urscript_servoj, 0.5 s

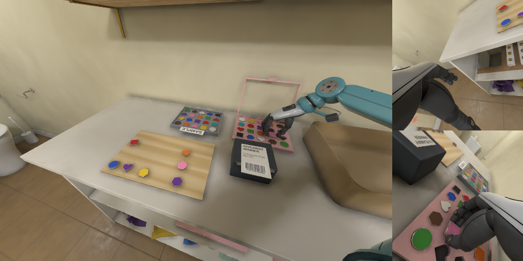R joints 103 92 -85 88 120 -68 -56, 475 -508 30, 1 1 -100, 70 71 2, 26, tips 14 26 124, 24 66 125, 7 67 125. L joints 53 112 -31 141 81 -54 48, 418 363 84, 0 0 -100, -100 0 0, 96, tips 15 12 123, 21 -106 124, 4 -106 125. Torso joints 158. Base. Head -24 38. Camera 216 -35 381, 72 -32 -62, -41 -91 0
servoj([1.7939, 1.6091, -1.4843, 1.5272, 2.1019, -1.1922, -0.9730]) # right
rq_move(187) # right
set_thumb([0.014, 0.026, 0.124]) # right
set_index([0.024, 0.066, 0.125]) # right
set_middle([0.007, 0.067, 0.125]) # right
servoj([0.9330, 1.9573, -0.5326, 2.4658, 1.4154, -0.9465, 0.8383]) # left
rq_move(0) # left
set_thumb([0.015, 0.012, 0.123]) # left
set_index([0.021, -0.106, 0.124]) # left
set_middle([0.004, -0.106, 0.125]) # left
set_torso([0.158])
set_base([0.000, 0.000, 0.0000])
set_head([-0.4206, 0.6646])

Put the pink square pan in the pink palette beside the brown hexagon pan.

servoj([1.7934, 1.6087, -1.4845, 1.5259, 2.1026, -1.1919, -0.9743]) # right
rq_move(167) # right
set_thumb([0.014, 0.023, 0.124]) # right
set_index([0.024, 0.071, 0.126]) # right
set_middle([0.007, 0.071, 0.125]) # right
set_base([0.000, 0.000, 0.0001])
set_head([-0.4179, 0.6632])
